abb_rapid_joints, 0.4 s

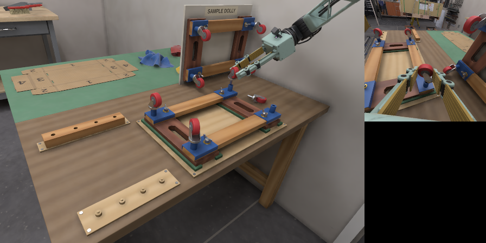R joints 39 71 52 53 83 54, 951 -401 956, 32 76 -57, 92 -39 0, 47. Torso joints 180. Base. Camera 358 417 1297, 64 -55 -54, -62 -78 7
MoveAbsJ [39.0,71.4,52.5,53.0,82.7,53.6], vmax, fine, tool0;
g_MoveTo 47.4;
Set_torso [180.0];
Set_base [0.0,0.0,0.0];

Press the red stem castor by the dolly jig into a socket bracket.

MoveAbsJ [39.2,71.4,52.8,52.9,82.2,53.3], vmax, fine, tool0;
g_MoveTo 37.7;
